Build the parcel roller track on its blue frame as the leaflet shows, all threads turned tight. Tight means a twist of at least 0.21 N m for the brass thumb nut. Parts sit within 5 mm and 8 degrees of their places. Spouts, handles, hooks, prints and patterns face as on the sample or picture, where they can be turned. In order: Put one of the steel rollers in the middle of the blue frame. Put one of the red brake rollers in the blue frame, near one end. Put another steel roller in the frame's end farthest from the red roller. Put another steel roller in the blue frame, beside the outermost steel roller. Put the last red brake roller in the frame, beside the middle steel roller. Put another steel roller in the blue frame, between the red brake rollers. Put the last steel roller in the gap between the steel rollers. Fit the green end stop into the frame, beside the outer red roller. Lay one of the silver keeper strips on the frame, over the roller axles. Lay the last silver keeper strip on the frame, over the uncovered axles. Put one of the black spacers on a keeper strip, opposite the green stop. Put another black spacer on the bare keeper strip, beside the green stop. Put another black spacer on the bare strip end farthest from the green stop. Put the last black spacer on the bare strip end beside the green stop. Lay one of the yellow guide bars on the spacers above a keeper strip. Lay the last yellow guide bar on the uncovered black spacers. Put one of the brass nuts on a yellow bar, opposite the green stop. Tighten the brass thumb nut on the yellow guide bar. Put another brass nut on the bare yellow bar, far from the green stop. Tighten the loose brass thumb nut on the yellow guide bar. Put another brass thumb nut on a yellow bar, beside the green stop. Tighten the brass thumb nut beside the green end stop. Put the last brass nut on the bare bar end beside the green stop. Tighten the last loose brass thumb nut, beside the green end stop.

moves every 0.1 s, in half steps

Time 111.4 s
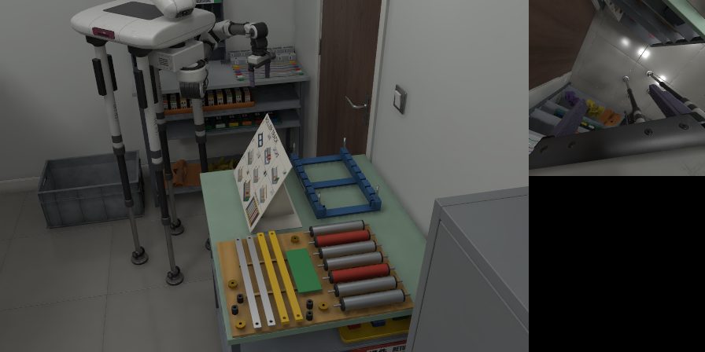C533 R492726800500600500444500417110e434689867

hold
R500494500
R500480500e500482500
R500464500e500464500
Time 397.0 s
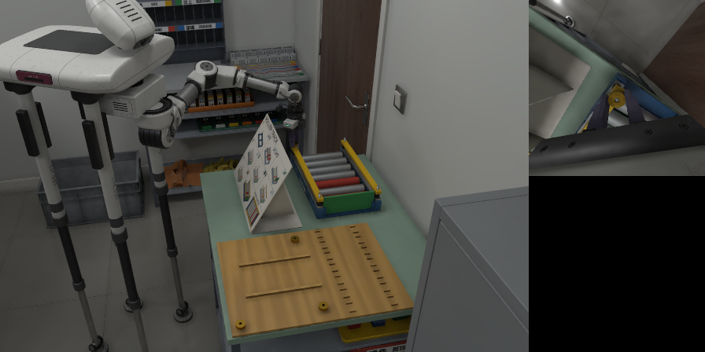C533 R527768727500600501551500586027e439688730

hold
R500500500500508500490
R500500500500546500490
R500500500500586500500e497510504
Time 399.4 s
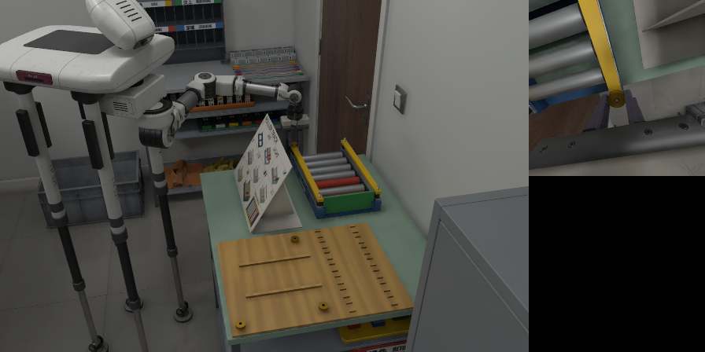C533 R528768727500600501400500495027e437701733

R498500501500612500500
R498500501500612500500e498504501
R500500500500614500500
R500500500500614500500e500502500
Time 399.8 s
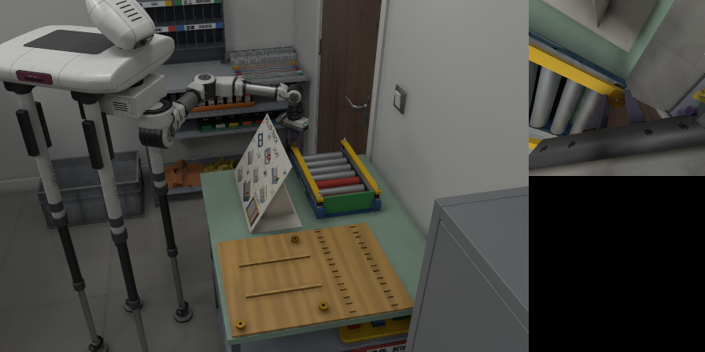C533 R527768727500600501427499569027e437702733

R500500500500614500500
R500500500500606500500e500500500
R500500500500568500500
hold
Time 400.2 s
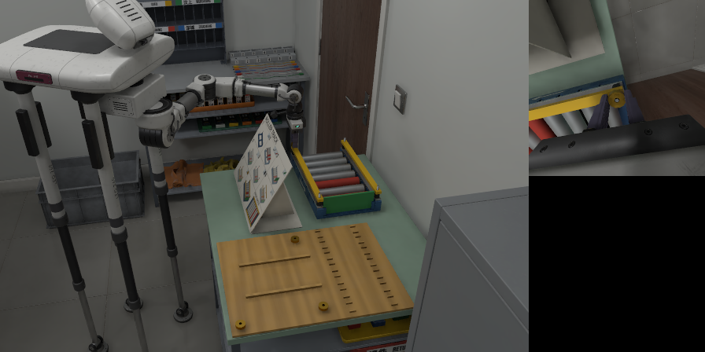C533 R527768727500600501487499599027e437702733

R500500500500504500500
hold
R500500500500500500513
hold
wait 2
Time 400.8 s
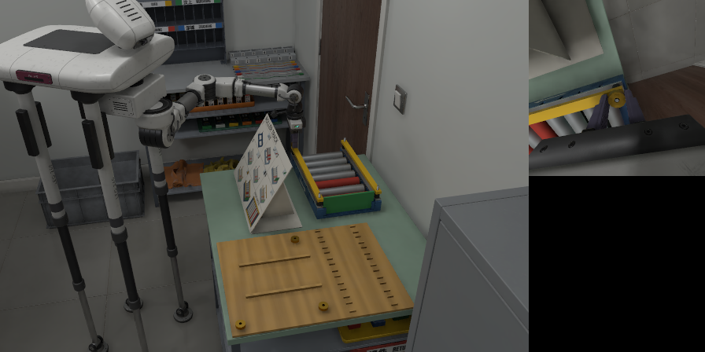C533 R527768727500600501489499599035e437703733

hold
hold
R500500500500494500500
R500500500500456500500
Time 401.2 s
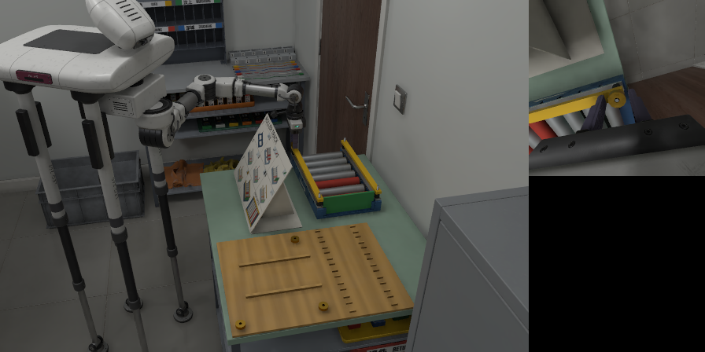C533 R527768727500600501485499599040e437703733

R500500500500416500500
R500500500500394500500e502494499
R500500500500390500500
R499500498500390500500e502490499
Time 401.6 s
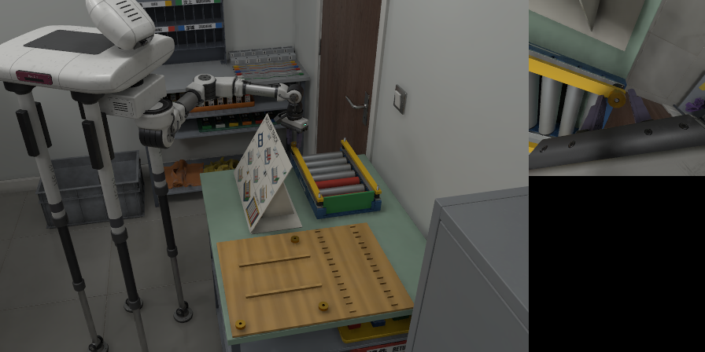C533 R527768727500600500422499563040e437702733

R499500498500390500500
R500498500500390500500e502490499
R502500499500390500500
R503500501500390500500e504492498
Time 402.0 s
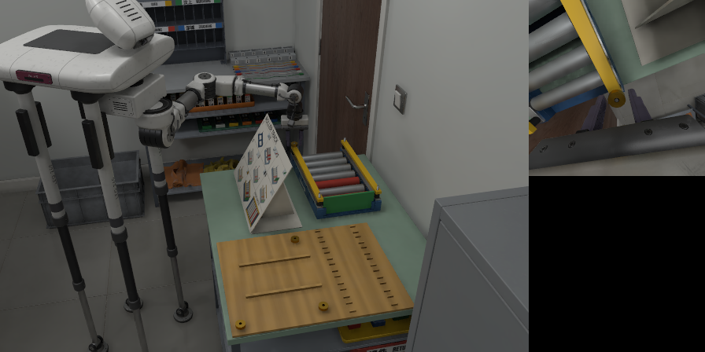C533 R528768726500600500401500489040e437701733

R500502500500390500500
R500500500500390500500e504490498
R500500500500390500500
R500498500500390500500e504490498
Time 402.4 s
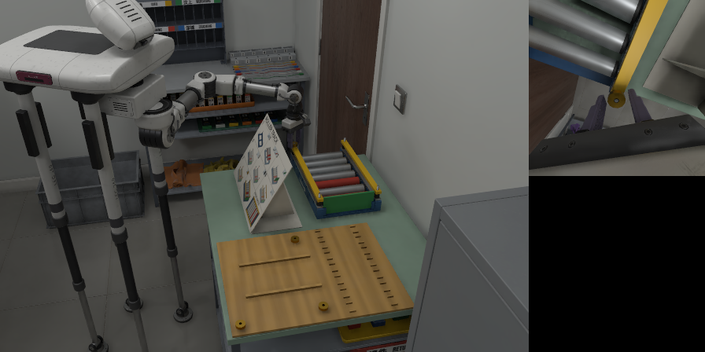C533 R528768726500600500437500422040e437699732

R500498500500390500500
R500500500500390500500e504488498
R500502500500390500500
R500500500500390500500e505488497
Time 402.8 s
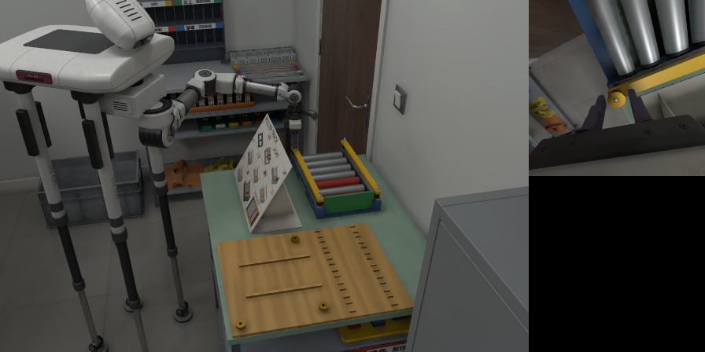C533 R528768727500600501511501401040e437697732

R500500500500390500500
R501498502500390500500e501488497
R500500500500390500500
R500500500500390500500e501486497
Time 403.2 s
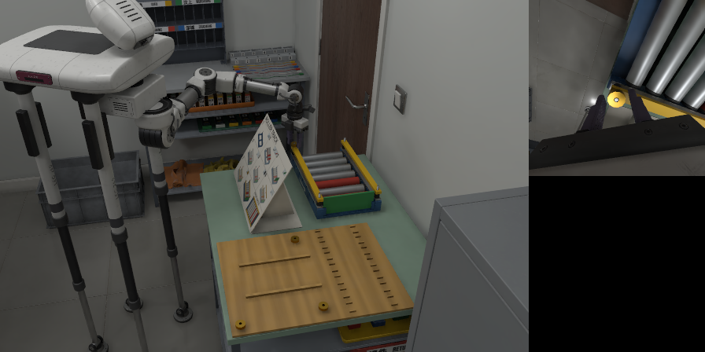C533 R528768727500600501578501437040e438695732

R500500500500390500500
R499500503500390500500e503484496
R500500500499390498500
R500500500499390498500e501484497
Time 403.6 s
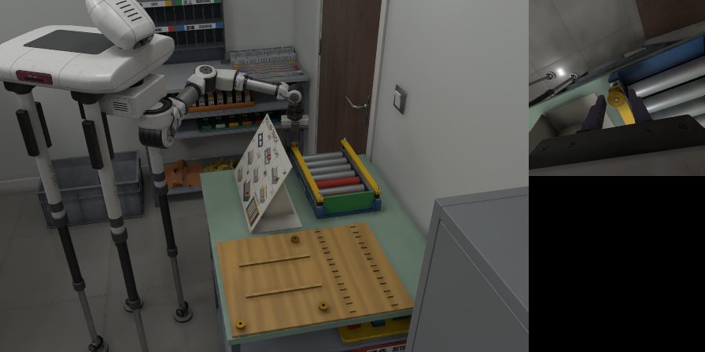C533 R528768727500600501600500501040e438693731

R498500501500390500500
R500500500500390500500e506484494
R500500500500398500500
R500500500500434500500
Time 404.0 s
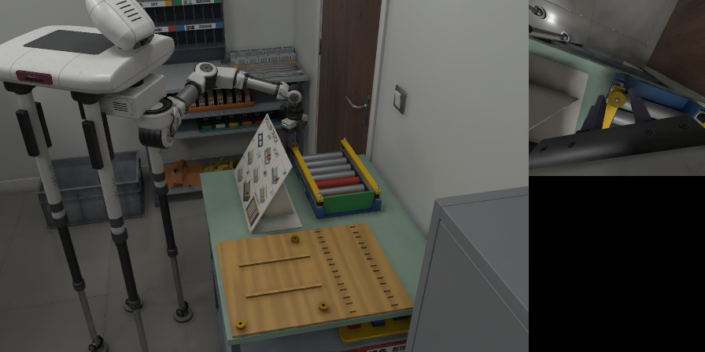C533 R527768727500600501567500575040e439690730

R500500500500474500500
R500500500
R500500500500500500477
hold
hold
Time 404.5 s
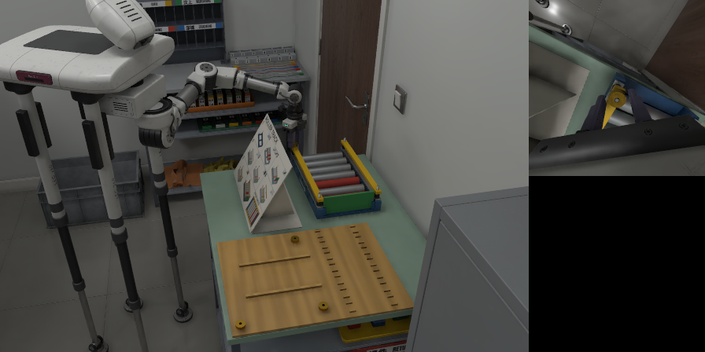C533 R527768727500600501563500578040e439689730

hold
hold
hold
R500500500500508500490
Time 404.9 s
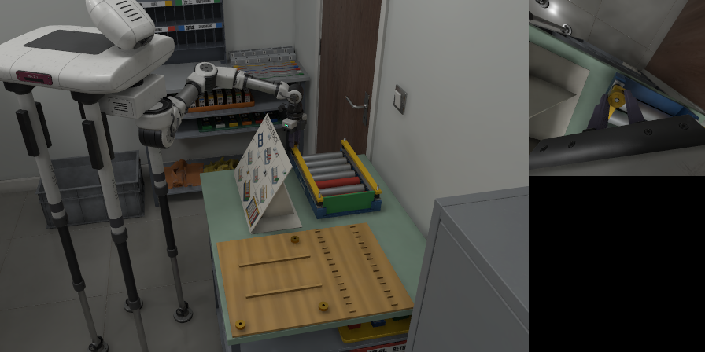C533 R528768727500600501563500578027e439689730

R500500500500544500490e498502501
R500500500500584500500
R500500500500604500500e497512504
R500500500500608500500
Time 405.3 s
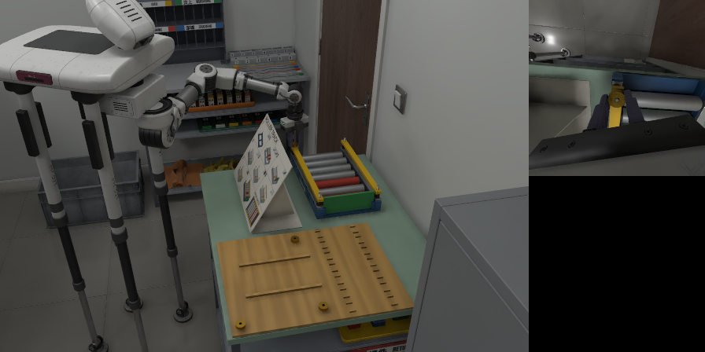C533 R528768727500600501588500548027e438691731

R500500500500610500500e497512504
R502500499500610500500
R502500499500610500500e499514503
R501500497500610500500
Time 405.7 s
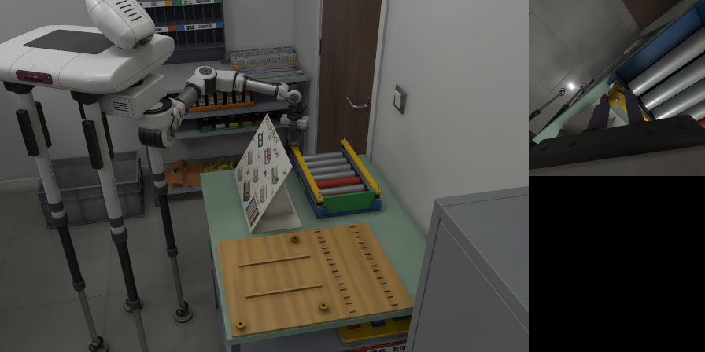C533 R528768727500600501593500463027e438694731

R501500497500610500500e501510502
R501500497500610500500
R501500497500610500500e503508501
R501500497500612500500
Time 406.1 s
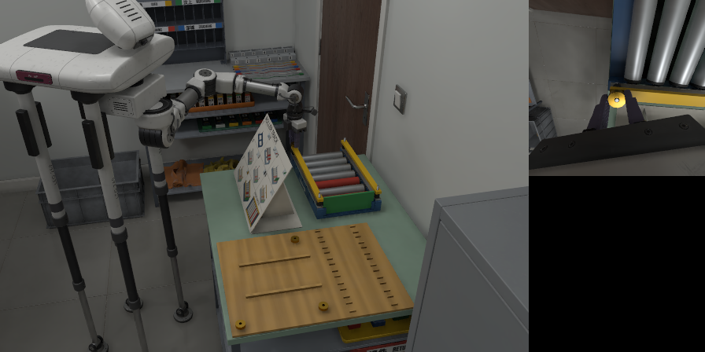C533 R528768727500600501540501408027e438697732

R501500497500612500500e498506501
R501500497500610500500
R499500498500610500500e503508501
R499500498500610500500
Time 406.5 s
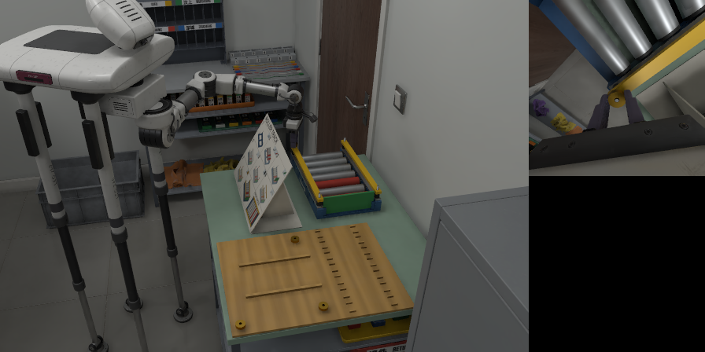C533 R528768727500600500463500407027e437699732

R499500498500610500500e498504501
R499500498500610500500
R499500498500610500500
R499500498500610500500e498504501
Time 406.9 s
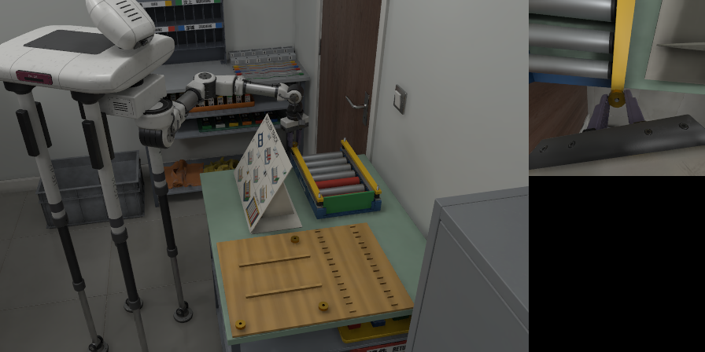C533 R528768727500600500408500460027e437701733

R499500498500610500500
R499500498500612500500
R499500498500612500500e498506501
R499500498500610500500
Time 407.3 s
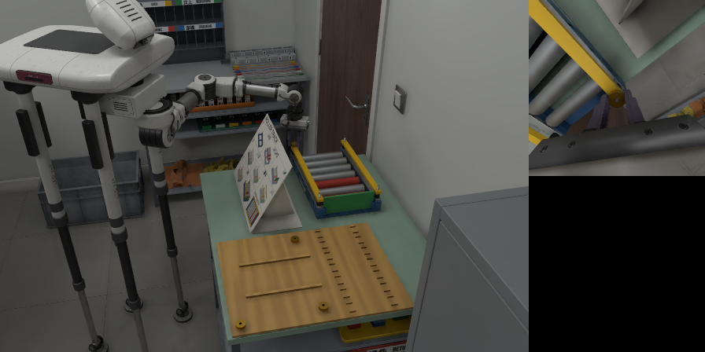C533 R528768727500600500407499537027e437702733

R499500498500610500500e500500500
R499500498500610500500
R499500498500610500500
R499500498500604500500e498506501
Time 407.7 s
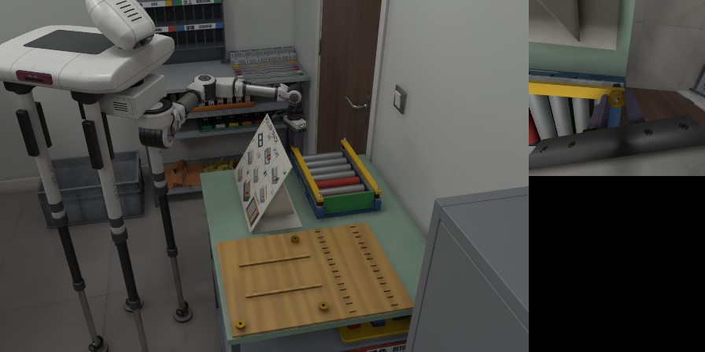C533 R528768727500600501460499592027e437703733

R499500498500568500500
hold
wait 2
R499500498500500500513
hold
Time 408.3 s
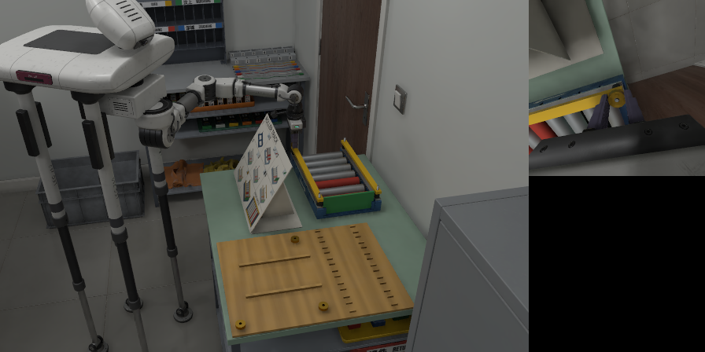C533 R528768727500600501490499599027e437703733

hold
hold
hold
hold
hold
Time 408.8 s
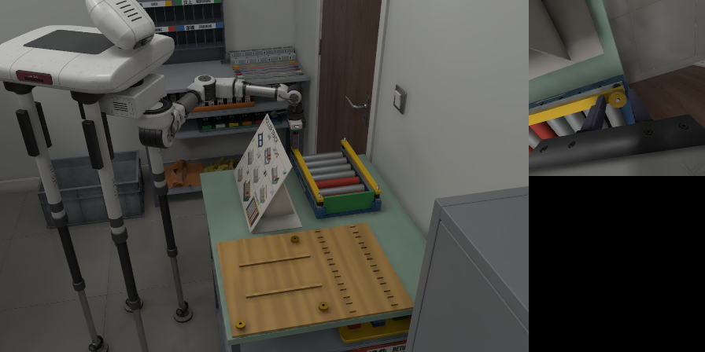C533 R527768726500600501490499599040e437703733

hold
R501500502500476500500
R500500500500434500500e502492499
R500500500500402500500
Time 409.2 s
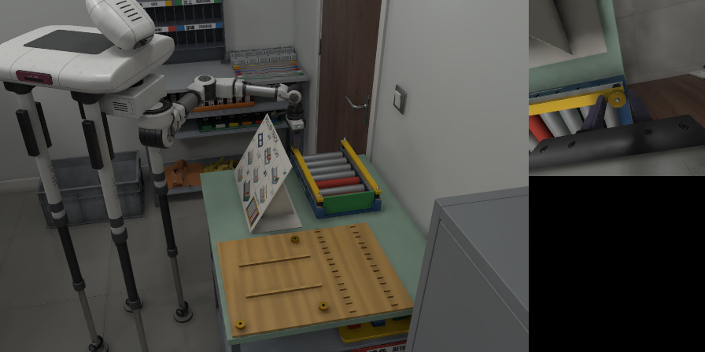C533 R527768727500600501469499595040e437703733

R500500500500392500500
R500500500500390500500e502492499
R500500500500390500500
R500498500500390500500
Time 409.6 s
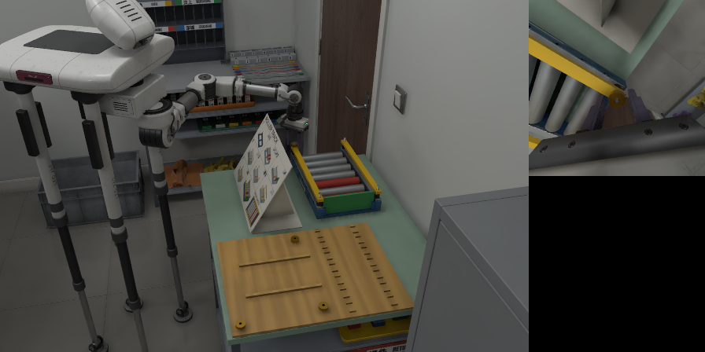C533 R527768727499600500416499555040e437702733

R500500500500390500500e502494499
R500500500500390500500
R502500499500390500500e504490498
R502500499500390500500
